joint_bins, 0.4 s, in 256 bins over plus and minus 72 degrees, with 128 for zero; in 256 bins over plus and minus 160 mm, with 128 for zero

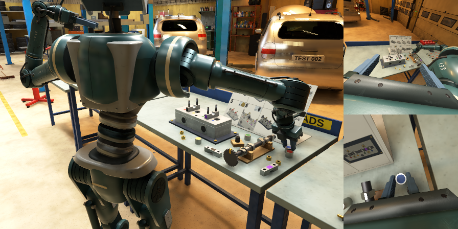R joints 34 77 -59 86 -121 46 49, 459 -551 32, 38 -21 -90, -48 -88 -1, 28. L joints 16 66 61 133 -48 88 7, 238 270 531, 55 -77 -31, -81 -58 0, 110. Torso joints 490. Base. Camera -661 -530 554, 84 41 -35, 43 -90 -1

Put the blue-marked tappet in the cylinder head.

131 134 131 138 131 134 127 41 128 128 128 128 128 128 128 255 128 128 128 128
